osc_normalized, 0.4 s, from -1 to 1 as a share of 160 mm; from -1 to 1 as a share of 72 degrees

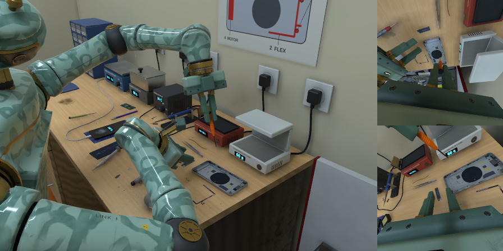R 536 77 59, 67 41 -62, 31 -91 -27, 29. L 616 91 158, 8 -33 -94, 99 -2 10, 10. Base. Camera 346 -630 529, 24 85 -46, 96 -28 -2

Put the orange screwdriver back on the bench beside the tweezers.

[0.074, -0.190, 0.221, 0.220, 0.240, -0.166, 0.40, 0.000, 0.000, 0.000, 0.000, 0.000, 0.000, 1.00, 0.000, 0.000, 0.000]
